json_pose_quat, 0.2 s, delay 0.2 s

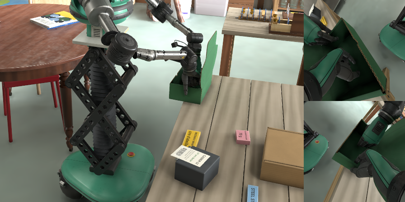R 410 -112 852, 0 -16 -99, 10 98 -16, 0, tips 16 42 124, 16 59 123, 7 45 64, -10 41 60, -21 40 55. L 415 48 823, 15 25 -95, 4 96 26, 15, tips 15 -26 125, 15 -68 125, 7 -44 74, -10 -40 66, -22 -39 59. Base. Camera 608 -1784 1710, -18 86 -48, 97 23 3
{"right": {"position": [0.410, -0.112, 0.852], "rotation": [0.003, 0.052, 0.995, -0.081], "gripper": 0.000, "thumb": [0.016, 0.042, 0.124], "index": [0.016, 0.059, 0.123], "middle": [0.007, 0.045, 0.064], "ring": [-0.010, 0.041, 0.060], "little": [-0.021, 0.040, 0.055]}, "left": {"position": [0.415, 0.048, 0.823], "rotation": [0.073, 0.032, 0.988, 0.131], "gripper": 0.015, "thumb": [0.015, -0.026, 0.125], "index": [0.015, -0.068, 0.125], "middle": [0.007, -0.044, 0.074], "ring": [-0.010, -0.040, 0.066], "little": [-0.022, -0.039, 0.059]}, "base": [0.000, 0.000, 0.000]}

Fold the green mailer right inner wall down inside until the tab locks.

{"right": {"position": [0.408, -0.114, 0.854], "rotation": [-0.004, 0.052, 0.997, -0.063], "thumb": [0.022, 0.084, 0.097], "index": [0.023, 0.027, 0.104], "middle": [0.007, 0.045, 0.063], "ring": [-0.010, 0.042, 0.057], "little": [-0.021, 0.040, 0.053]}, "left": {"position": [0.415, 0.049, 0.818], "rotation": [0.070, 0.033, 0.988, 0.135], "gripper": 0.020, "index": [0.014, -0.078, 0.127], "middle": [0.006, -0.044, 0.074], "little": [-0.021, -0.039, 0.059]}}
